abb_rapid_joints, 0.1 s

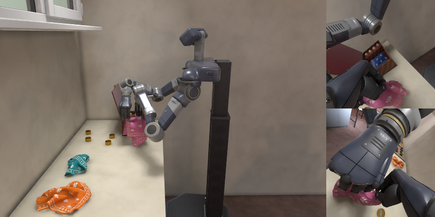R joints 11 62 -54 74 79 -87 -47, 484 44 1000, 0 1 -100, -14 99 1, 0, tips 17 36 123, 21 48 125, 4 44 124, -13 47 122, -28 49 110. L joints 31 48 -60 110 68 -90 -22, 387 15 1000, 0 -1 -100, -15 99 -1, 0, tips 15 -33 123, 21 -47 124, 5 -45 125, -13 -47 122, -28 -50 109. Torso joints 613. Base. Camera 63 1578 1542, 12 -95 -29, -99 -12 0
T_ROB_R: MoveAbsJ [11.0,62.2,-53.6,74.1,79.0,-87.2,-47.5], vmax, fine, tool0;
T_ROB_R: g_MoveTo 0.0;
T_ROB_R: Set_thumb [17.0,36.2,123.3];
T_ROB_R: Set_index [21.3,48.5,125.1];
T_ROB_R: Set_middle [4.1,43.6,123.9];
T_ROB_R: Set_ring [-12.6,47.5,122.0];
T_ROB_R: Set_little [-28.0,49.4,109.6];
T_ROB_L: MoveAbsJ [30.6,48.1,-60.2,109.7,67.7,-90.3,-21.6], vmax, fine, tool0;
T_ROB_L: g_MoveTo 0.0;
T_ROB_L: Set_thumb [15.3,-33.4,123.0];
T_ROB_L: Set_index [20.8,-46.5,124.4];
T_ROB_L: Set_middle [4.7,-45.1,124.5];
T_ROB_L: Set_ring [-12.5,-47.1,121.9];
T_ROB_L: Set_little [-27.9,-49.6,108.7];
Set_torso [612.6];
Set_base [0.0,0.0,0.0];

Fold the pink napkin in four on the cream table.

T_ROB_R: MoveAbsJ [14.5,60.9,-53.1,75.2,79.3,-89.1,-50.0], vmax, fine, tool0;
T_ROB_R: Set_thumb [20.0,71.5,104.5];
T_ROB_R: Set_index [18.1,25.9,113.2];
T_ROB_R: Set_middle [5.4,35.6,119.0];
T_ROB_R: Set_ring [-12.6,47.4,122.1];
T_ROB_R: Set_little [-27.8,50.2,109.6];
T_ROB_L: MoveAbsJ [25.6,48.9,-60.5,107.2,65.4,-87.9,-19.3], vmax, fine, tool0;
T_ROB_L: g_MoveTo 0.5;
T_ROB_L: Set_thumb [19.8,-67.8,106.0];
T_ROB_L: Set_index [18.1,-26.1,113.6];
T_ROB_L: Set_middle [5.0,-36.0,119.0];
T_ROB_L: Set_little [-27.8,-49.4,108.7];
Set_base [0.0,-0.1,0.0];
